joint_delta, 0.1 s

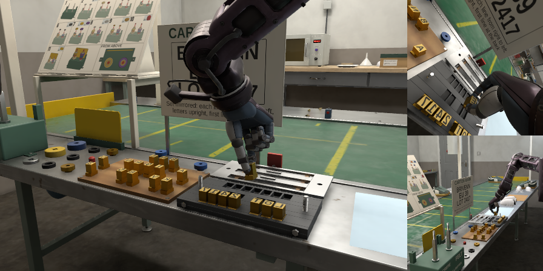R joints 107 44 -138 129 -138 69 -83, 424 -188 65, -12 -24 -96, 99 -2 -11, 6, tips 13 25 104, 13 49 105, 5 38 55, -8 35 49, -18 34 45. Torso joints 619. Base. Camera -54 -371 242, 84 48 -24, 49 -87 -1

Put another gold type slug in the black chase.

R475568513504473516437494t501507499i501493498m500500500r500499501l500500500
